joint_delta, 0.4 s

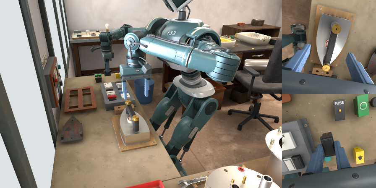R joints 71 70 -72 122 -97 94 56, 378 -295 98, 2 -1 -100, -9 -100 1, 23. L joints 100 66 -87 114 99 -100 -48, 399 297 195, 0 0 -100, 99 -11 0, 75. Torso joints 348. Base. Camera 649 979 560, -33 -83 -45, -93 37 0

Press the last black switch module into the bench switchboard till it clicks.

R530335496476495553638492 B500500500
